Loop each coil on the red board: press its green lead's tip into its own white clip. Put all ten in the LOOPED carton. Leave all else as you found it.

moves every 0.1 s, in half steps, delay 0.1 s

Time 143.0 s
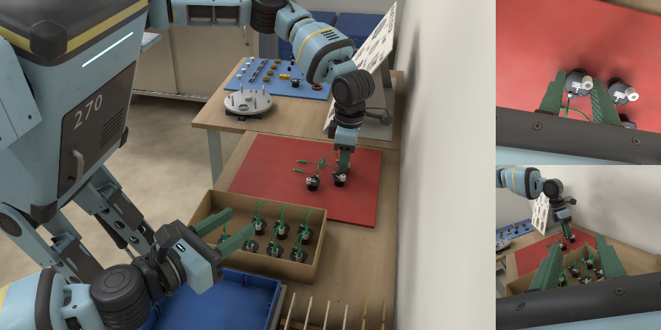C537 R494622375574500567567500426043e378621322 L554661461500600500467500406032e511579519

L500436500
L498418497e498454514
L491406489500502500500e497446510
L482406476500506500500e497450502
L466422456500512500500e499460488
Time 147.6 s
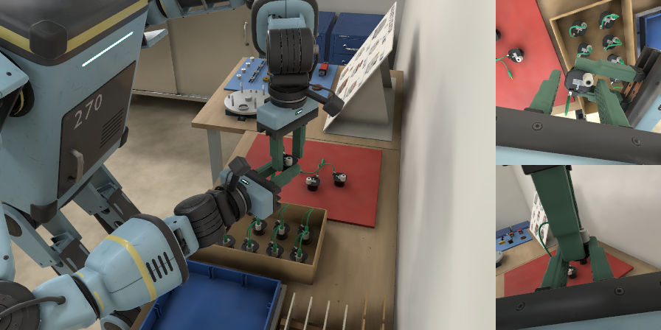C537 R517622412574500567567499426025e420615324 L514617412501600499426500432045e507555489

L468484534486508488500
L463498544482510486500
L464516545481512485481e507490581
L479540531481512485500
L495558516483510485500
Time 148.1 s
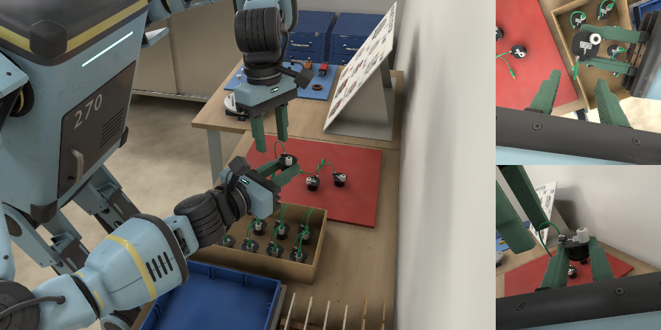C537 R517622413574500567567499426025e420615324 L506618422512598484421500439036e509553508

L504556505487508490500
R500500500 L503542500491506495500
L502522499
L500508500499500498500
L500500500
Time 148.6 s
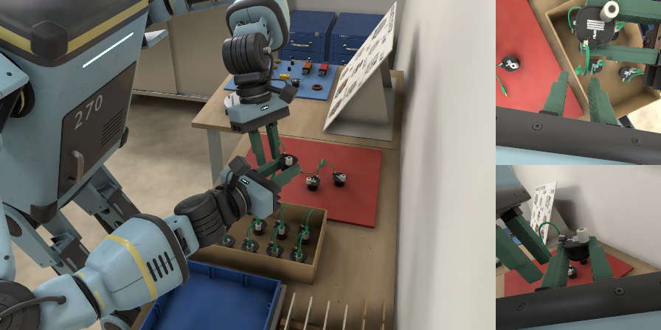C537 R517622413574500567567499426025e420615324 L506629423518595474418500443026e510558511

hold
hold
L502502499
L505510496
L506518495
